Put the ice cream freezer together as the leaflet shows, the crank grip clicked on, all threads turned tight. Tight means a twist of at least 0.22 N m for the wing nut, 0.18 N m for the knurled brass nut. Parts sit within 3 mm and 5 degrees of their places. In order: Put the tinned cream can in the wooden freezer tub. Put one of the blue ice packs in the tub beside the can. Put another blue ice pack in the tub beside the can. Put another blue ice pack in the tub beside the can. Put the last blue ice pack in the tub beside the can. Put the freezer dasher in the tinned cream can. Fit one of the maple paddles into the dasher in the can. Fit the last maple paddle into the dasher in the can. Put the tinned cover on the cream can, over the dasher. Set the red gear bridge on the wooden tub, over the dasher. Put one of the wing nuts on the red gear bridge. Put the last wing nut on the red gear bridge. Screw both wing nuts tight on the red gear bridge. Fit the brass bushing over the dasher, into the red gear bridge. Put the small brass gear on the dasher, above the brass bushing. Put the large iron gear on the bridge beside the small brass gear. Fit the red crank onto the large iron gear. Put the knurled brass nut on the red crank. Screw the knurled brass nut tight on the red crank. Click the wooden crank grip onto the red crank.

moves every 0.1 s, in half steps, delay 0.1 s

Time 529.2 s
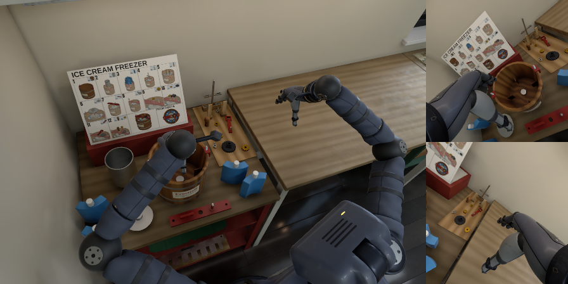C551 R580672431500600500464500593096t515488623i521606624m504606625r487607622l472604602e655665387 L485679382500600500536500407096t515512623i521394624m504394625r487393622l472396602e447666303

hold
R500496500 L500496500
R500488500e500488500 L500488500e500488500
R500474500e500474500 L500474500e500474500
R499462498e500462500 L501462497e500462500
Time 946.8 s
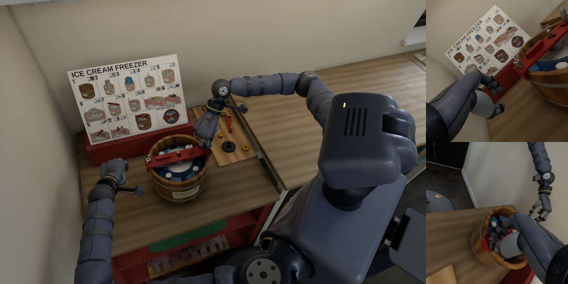C551 R510707415500600500451500413007t514534624i523555625m506558625r490543556l478542551e596653448 L435714384496594534508534406024t515473624i524434626m507434625r490460566l479460559e456659270

hold
Rt502510497m500493497
hold
hold
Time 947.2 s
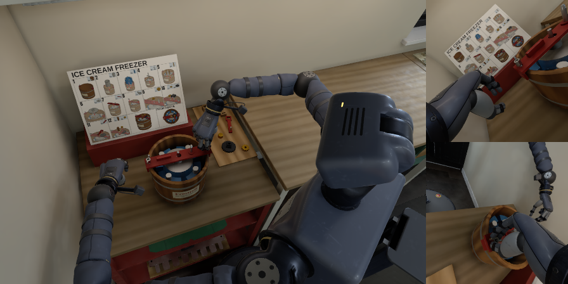C551 R509708416501600500451500413007t514535624i523555625m506558626r490543556l478542551e596653448 L434714384497594534508534406024t515473624i524434626m507434625r490460566l479460559e456659270

Rt501505498i500498499m500496498
Rt499500500i500499500m499500500
Rt500499500i500502500m500502500
Rt500497500i500503500m500503500
Rt500496500i500504500m500504500
Rt500492500i500510500m500508499r500499502l500499501
Rt501494500i500510500r500497503l501497503
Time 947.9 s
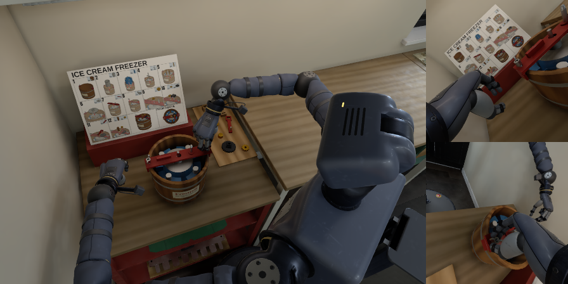C551 R510707415501600500451500413014t514531624i524558625m506562626r490543556l478542551e596653448 L434714384497594534508534406024t515473624i524434626m507434625r490460566l479460559e456659270

Rr500498506l500499504
Rt501499500m501501500r500499504l500499503
Rl501499506
Rr500500502
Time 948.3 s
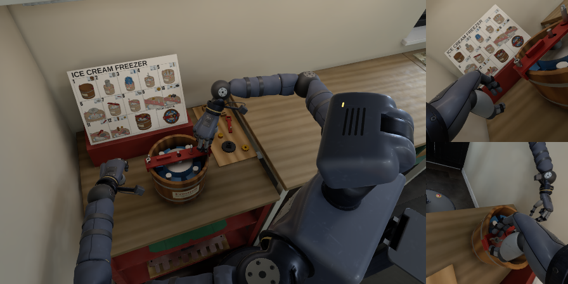C551 R510707415501600500451500413027t515526624i524568625m506568625r490540561l478540554e596653448 L434714384497594534508534406024t515473624i524434626m507434625r490460566l479460559e456659270

Rr500500502
Rr500500502
Rr500500502
R500490500r500500502
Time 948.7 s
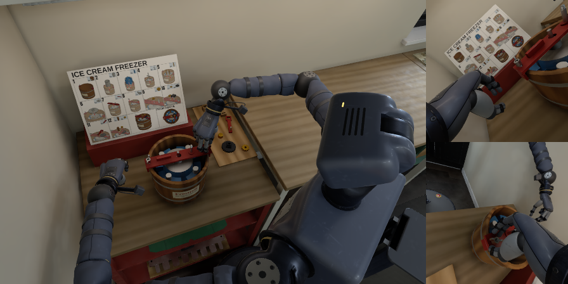C551 R510707415501600500451500413028t515526624i524568625m507568625r490541564l479539559e596653448 L434714384497594534508534406024t515473624i524434626m507434625r490460566l479460559e456659270

R500474500r500500502
R500464500
R502464499
R500474500
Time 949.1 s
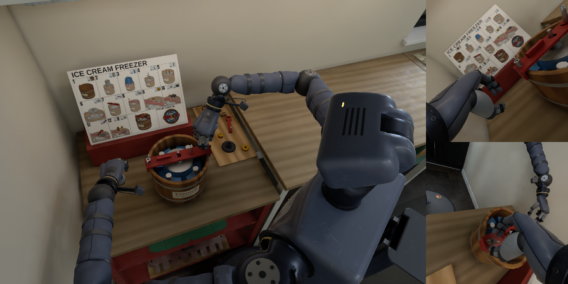C551 R510702416500600500451500413028t515526624i524568625m507568625r490540566l479539559e596652448 L434714384497594534508534406024t515473624i524434626m507434625r490460566l479460559e456659270

R500488500
hold
R500500500
hold
Rt505502500i500504501m500501501
Rt528515497i502524500m500514504r500499507l500500502
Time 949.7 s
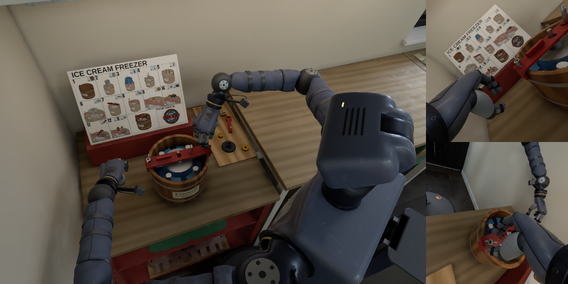C551 R510699416501600500451500413028t515526624i524568625m507568625r490540566l479539559e596650448 L434714384497594534508534406024t515473624i524434626m507434625r490460566l479460559e456659270

Rt547534485i503548492m500539503r498507532l500500514
Rt546551469i503562478m499567488r494547553l492521540
Rt521559457i501547475m498562480r490592533l483564537
Rt496548462i500526480m498544475r490594500l479578513
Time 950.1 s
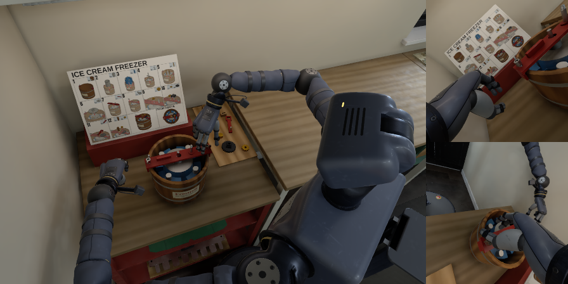C551 R510699416501600500451500413044t568565604i527625613m506622624r485563614l477546590e596651448 L434714384497594534508534406024t515473624i524434626m507434625r490460566l479460559e456659270

Rt485528478i500510490r499560478l487558490
Rt490509495i498500501m499506494l496521488
Rt497494506i494480517m499478515r503496502l500503497
Rt495479512i490448528m499430519r504451520l502483509
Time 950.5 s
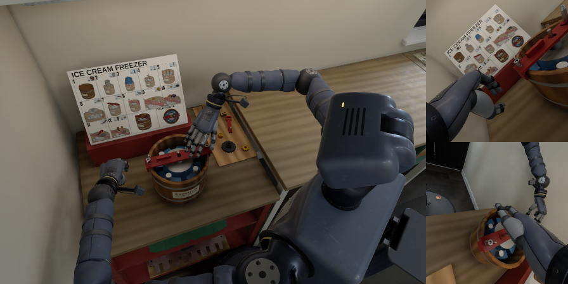C551 R510699416501600500451500413029t558602575i526641600m505651604r481643600l459616592e596651448 L434714384497594534508534406024t515473624i524434626m507434625r490460566l479460559e456659270

Rt485466512i493420521m501401487r506409501l511442507
Rt473457502i497432508m502420457r507412462l517427479
Rt472462494i500460499m503463456r505448451l514445462
Rt480475495i501481496m501492478l509480465
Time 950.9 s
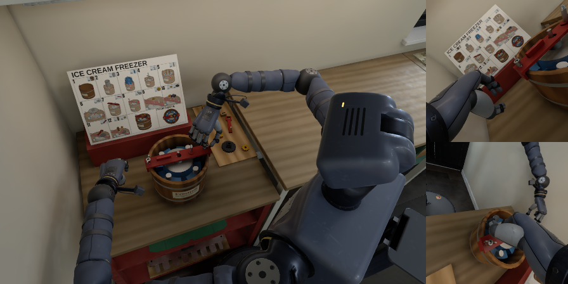C551 R510699416501600500451500413000t538563587i517559627m505546590r489544589l471546588e596651448 L434714384497594534508534406024t515473624i524434626m507434625r490460566l479460559e456659270

Rt489488497i500493498m500498493l504497485
Rt497497499i500496499m500500495r500500494l501500494
Rt498498499i500498500l500500496 Lt504498500i500496500m500499501
Rt498498498i500498500 Lt527487498i502475500m500487504r500500505l500500501
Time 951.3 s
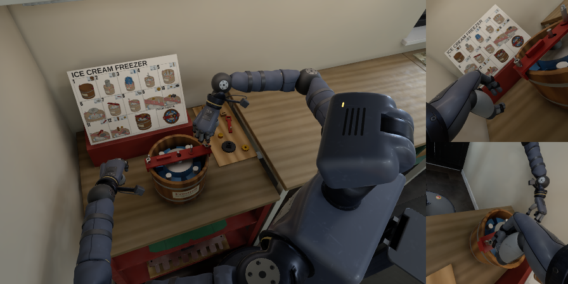C551 R510699416501600500451500413000t523546582i517548625m506543577r490539570l478538563e596651448 L434714384497594534508534406024t515473624i524434626m507434625r490460566l479460559e456659270

Rt498499498i500499500 Lt546468486i502453494m500462504r499491535l500501514
Lt546450469i502436477m499434490r494449554l492480540
Lt521442457i500453477m498434478r493405532l481438538
Lt494451461i500474481r494411501l480423514
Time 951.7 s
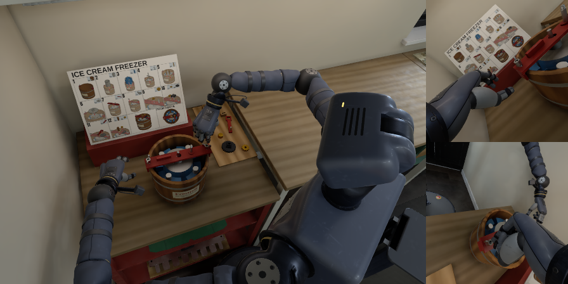C551 R510699416501600500451500413000t521544580i517547624m506544574r490540567l477538560e596651448 L434714384497594534508534406041t567435605i526376614m506381625r487434616l477454589e456659270

Lt491474477i500491492m498483488l486440489
Lt495492494i499500500m499498498l496476487
Lt500508507i494519515m499523514r501505503l500495496
Lt494522514i490552527m499570514r502543516l502516509
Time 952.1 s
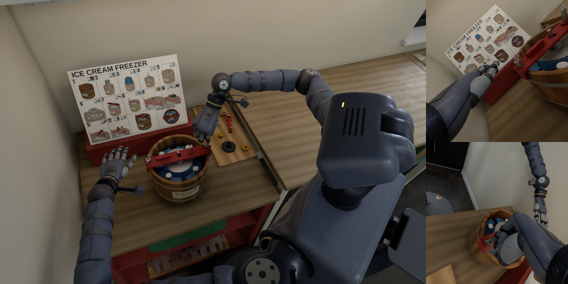C551 R510699416501600500451500413000t521544580i517548624m506544574r490540567l477538560e596651448 L434714384497594534508534406027t561399575i526361602m504353608r483362605l458383591e456659270

Lt480534512i492579520m501595480r505586497l512558509
Lt466541501i497567508m502575454r506585461l518575480
Lt465542494i501542497m502533455r506551451l515557462
Lt469542494i501519496
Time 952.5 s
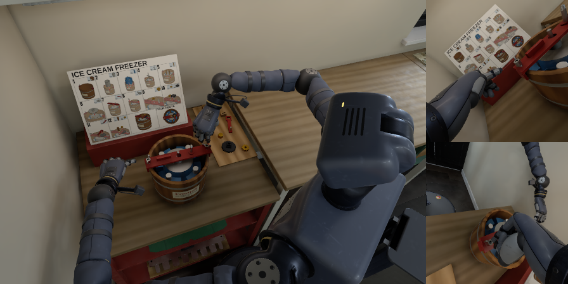C551 R510699416501600500451500413000t521544580i517548624m506544574r490540567l477538560e596651448 L434714384497594534508534406000t554412588i516438628m505454588r489456590l471454588e456659270

Lt472541492i500510498
Lt474540491m500500498r500500494l501501494
R500498500499508503500 L508492506500504500500t475541490i499508498m500500498r500500495l500500495
R502498499497522505500 L524476515500508500500t475540491i498508498l500499496
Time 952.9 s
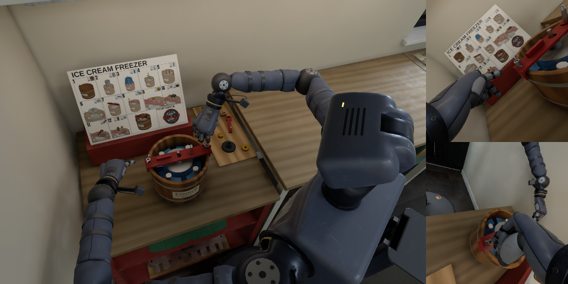C551 R510699416501600500451500413000t521544580i517548624m506544574r490540567l477538560e596651448 L434714384497594534508534406000t552413591i515441627m506456576r490460570l478462563e456659270

R504498499496532508500 L545456527500514500500t484544484l500499498
R504496501497536509500e544494504 L558440535498518501500t489533495i498503499
R503496501499536509500 L567432541497522499500t495511498
R501498502499536509500 L567432541497522499500i498502499
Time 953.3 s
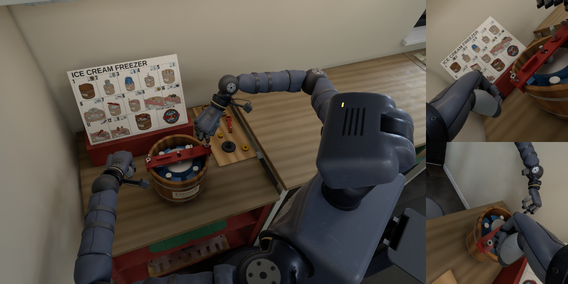C551 R510699415495600499432495427000t521544580i517548624m506544574r490540567l477538560e605650449 L445704390500594533497533406000t527453581i517449625m506456575r490460566l478461559e455654275

R500500500497536509500 L556450534499520498500t500502498
R502498499496536508500 L537478523500514500500t498502499
R502496499496536508500 L523498511500508500500i498500500
R501496497497534509500e527492499 L510502505t498501500i499501500
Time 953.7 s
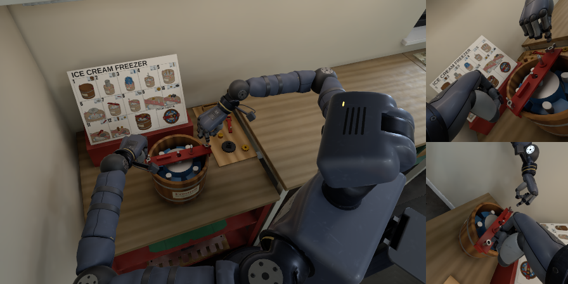C551 R510699416488599499415490448000t521544580i517548624m506544574r490540567l477538560e612649449 L455696396505595532486532407000t525456580i517451625m506456575r490460566l478461559e454653280

R501498497499534509500 Lt497500500
R502498499499536509500
R502498499496536508500
R502498499496536508500
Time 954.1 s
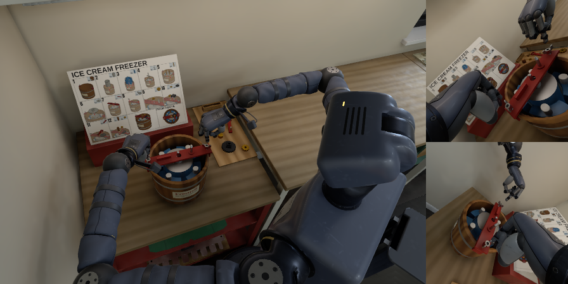C551 R510698416483598501407484468000t521544580i517548624m506544574r490540567l477538560e616648449 L456696397505595532485533407000t522456580i517451625m506456575r490460566l478461559e454653280

R501498497497536509500 Lt499500500i500501500
R501498497497536509500
R500496500497536509500
R500496500499536509500e491514499
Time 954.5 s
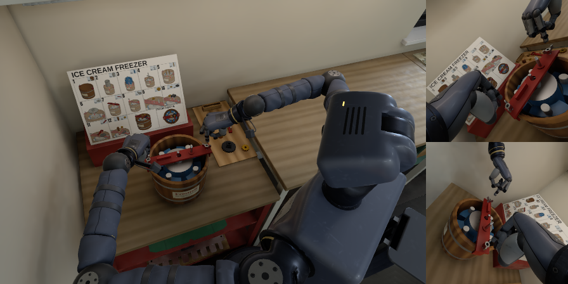C551 R510698415477597504403477494000t521544580i517548624m506544574r490540567l477538560e618652448 L456696397505595532485533407000t521456580i517452624m506456575r490460566l478461559e454653280

R499498498498536507500 Le498490501
R499498498496536508500
R499498498497536509500
R500498500497536509500
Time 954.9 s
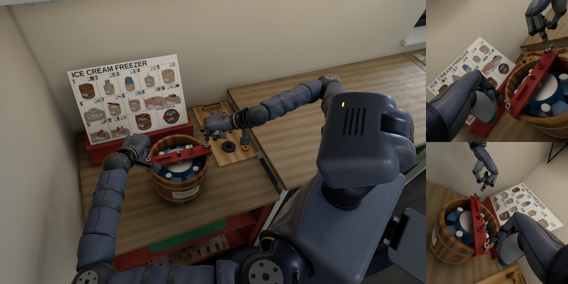C551 R510697415473596509406472521000t521544580i517548624m506544574r490540567l477538560e616656448 L456696397505594532485533407000t521456580i517453624m506456575r490460566l478461559e454652280

R502498499498528507500
hold
R500500500500504500500
hold
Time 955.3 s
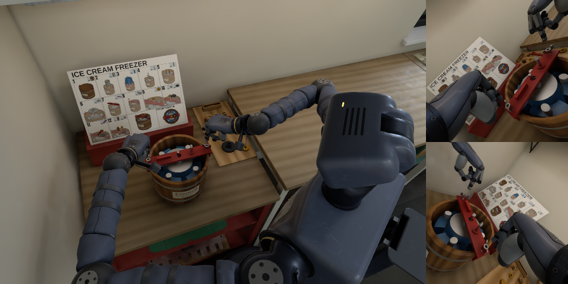C551 R510696415470594513414467539000t521544580i517548624m506544574r490540567l477538560e612660447 L456696397505595532485533407000t521456580i517453624m506456575r490460566l478461559e454652280

hold
R512520511 L491512505
R522540520 L482524510
R521548518 L477534514
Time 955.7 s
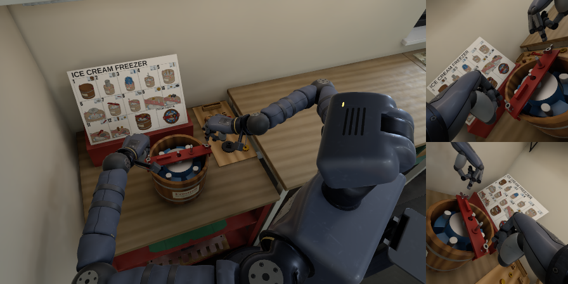C551 R511698416470595513414468539000t521544580i517548624m506544574r490540567l477538560e613661447 L455697397505595532485533407000t521456580i517453624m506456575r490460566l478461559e454653281

R511544509 L479536513
R508528491 L486534509
R506510475 L497528503
R497498467 L514516504
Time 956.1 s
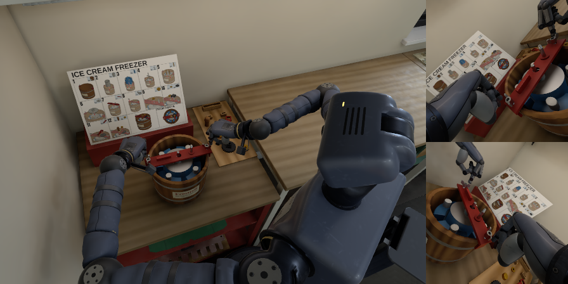C551 R514707418470595513414468539000t521544580i517548624m506544574r490540567l477538560e618664446 L451704400505595532485532407000t521456580i517453624m506456575r490460566l478461559e455658284

R489498468500498500500 L526506508
R479500475e462506500 L531498504
R473500482 L533500493
R466498494 L526500478i500498501
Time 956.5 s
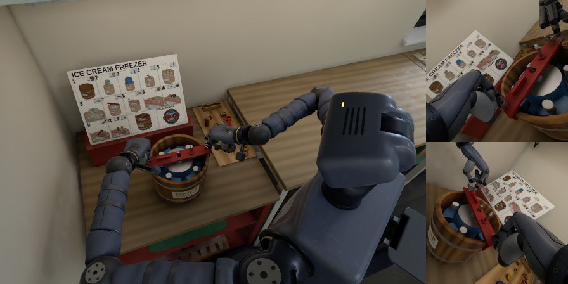C551 R512707413470595513414468539000t521544580i517546624m506544574r490540567l477538560e613666446 L455707401505595532485533407000t521456580i517453624m506456575r490460566l478461559e455658285

R466498505 L520500470
R475498521 L506500466
R487498530 L494500468
R501500535i499504502 L481500475i500503499e500496481
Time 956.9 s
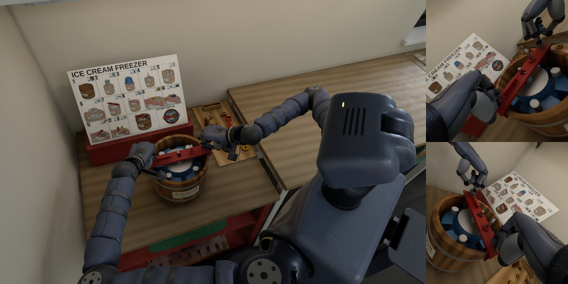C551 R506707413470595513413468538000t521544580i518544623m506544574r490540567l477538560e607667446 L459707396505594532485533407000t521456580i517448626m506456575r490460566l478461559e455657280

R513500532i499505502 L473500484
R523500526i499506502 L469500496
R530502515 L467500507i500503499
R532502502 L470500518i500504499
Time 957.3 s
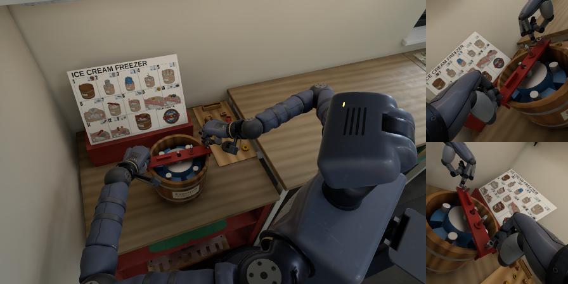C551 R508707419470594513414467538000t521544580i517550625m506544574r490540567l477538560e613664446 L455707392505595532485533407000t521456580i517450625m506456575r490460566l478461559e455657277

R531502492 L475500527i500504499
R523502480 L490500533i500501500
R514502472 L503498535i499498501
R501502466 L518498528i499497501
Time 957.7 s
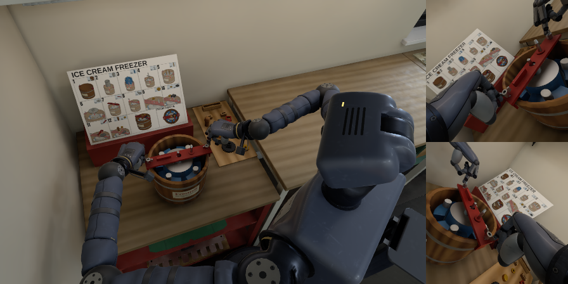C551 R513707418470594514414467539000t521544580i516554626m506544574r490540567l477538560e618664446 L450707397505595532485533407000t521456580i518458622m506456575r490460566l478461559e455659282

R490500465i501495499e466506501 L529500518i499496501
R476500466i501495498e458508501 L535500505i499495502
R466500475i501496499 L535500490i499494502
R465500491 L526500478e496484482
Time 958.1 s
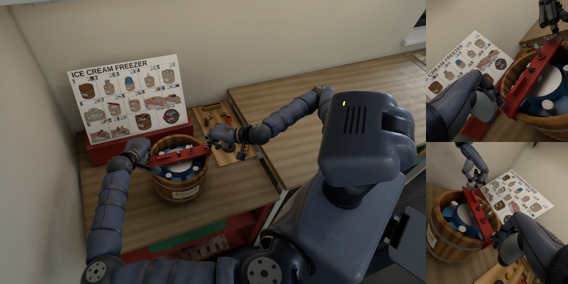C551 R512707413470595513414467539000t521544580i517548624m506544574r490540567l477538560e613666446 L456707401505595532485532407000t521456580i517454624m506456575r490460566l478461559e455658285

R468498506 L520500472
R476500523i500501500 L506500468i499498500
R485500530i499503501 L494500468
R498500532i499505502 L480500473
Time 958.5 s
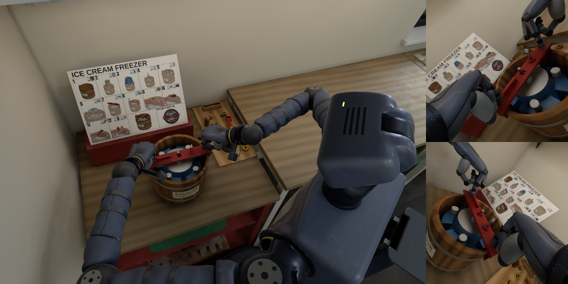C551 R506707414470595513414468538000t521544580i518543623m506544574r490540567l477538560e608666446 L460707396505595532485533407000t521456580i517451625m506456575r490460566l478461559e455656280

R511500532i498507503 L473502484i500499500
R524500528 L469502496
R532502519i499503501 L469500508
R535502503 L473500520i499498501
